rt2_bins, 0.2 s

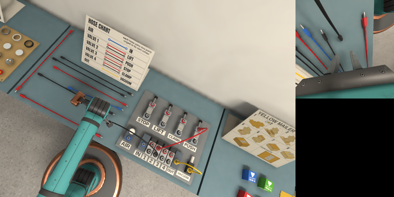R 402 198 85, -6 19 -98, -98 -22 2, 33. Base. Camera 369 -26 961, 33 9 -94, 68 -72 17

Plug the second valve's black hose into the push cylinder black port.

0 128 130 127 128 128 129 180 128 128 128
